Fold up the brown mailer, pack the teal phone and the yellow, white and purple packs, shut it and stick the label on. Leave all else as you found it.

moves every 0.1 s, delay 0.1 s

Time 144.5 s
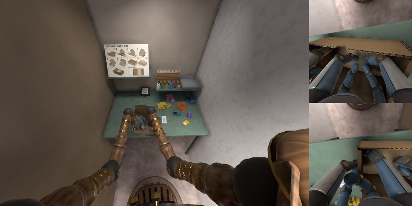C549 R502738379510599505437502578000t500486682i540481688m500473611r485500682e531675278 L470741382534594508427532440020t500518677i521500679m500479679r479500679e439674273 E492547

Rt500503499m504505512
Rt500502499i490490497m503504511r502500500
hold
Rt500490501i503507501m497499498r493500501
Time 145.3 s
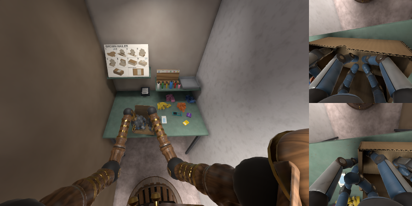C549 R502738378510599506437501577000t500477682i546493690m498473611r480500682e532675277 L470741382534594508427532440020t500518677i521500679m500479679r479500679e439674272 E492547

Ri504505500m503501503
Rt500497501i504506500m505502508
Ri504507500m505503511r499500500
Ri504507499m506504510
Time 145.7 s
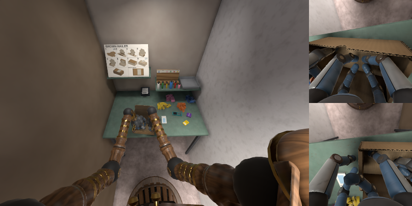C549 R502738379510599506436502577000t500467682i549498690m500474612r473500682e532675277 L470741382534594508427532440020t500518677i521500679m500479679r479500679e439674272 E492547

Ri503505499m504504509
Rm501504508
Rm498503506
Rm495502504
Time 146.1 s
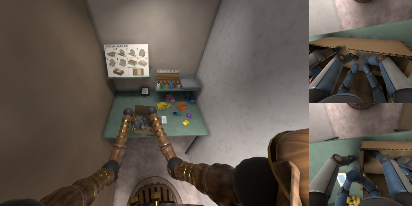C549 R502737379510599506436501577000t500467683i553505689m503475615r473500682e532675277 L470741382534594508427532440020t500519677i521500679m500479679r479500679e439674273 E492547

R499501500m495501502
R500493500500500503500m495500500
R500483499501500506500m497499497
R501476498502500508500m500498494
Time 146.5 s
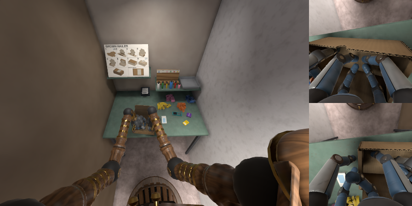C549 R502736378508599506436500577000t500467683i553505689m497475616r473500682e532675277 L471741382535594508427532440020t500518677i521500679m500479679r479500679e439674273 E492547

R502474496503500510500m504498493
R504473493504500511500m505498494
R503473493505500511500m505499498
R502483495504500507500m503500502
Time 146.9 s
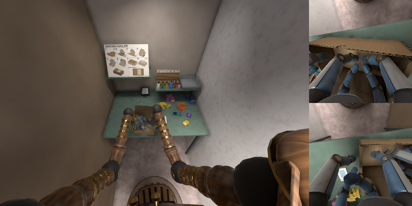C549 R502724377493599512437487577000t500467683i553505689m500473609r473500682e538678272 L470741382535594508427532440020t500518677i521500679m500479679r479500679e439674272 E492547

Rm500501504
Rm498501504
Rm496502505
Rm495503506
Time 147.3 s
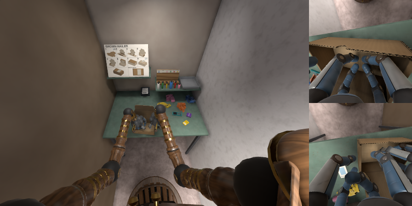C549 R502720376487598515438480576000t500467683i553505689m502473611r473500682e541679269 L470741382534594508427532440020t500518677i521500679m500479679r479500679e439674273 E492547

Rm495504506
R501501501m497503504
R501501501m501501501
Rm505499497
